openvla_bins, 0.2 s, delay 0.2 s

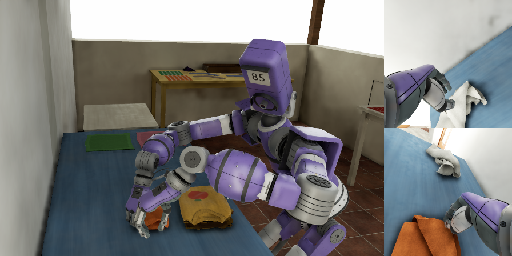R -181 340 1235, 1 89 46, -35 43 -83, 0, tips 14 48 121, 21 55 124, 4 54 123, -13 52 122. L -103 262 911, -4 94 33, 96 -5 26, 24, tips 15 -27 124, 21 -66 125, 4 -66 125, -13 -67 122. Base. Camera 1560, 5 -94 -32

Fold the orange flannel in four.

131 118 129 125 129 130 0 128 128 128 128 128 128 128 128 128 128 128 128 128 128 128 128 128 128 64 128 128 128 128 128 128 128 128 128 128 128 128 128 128 128
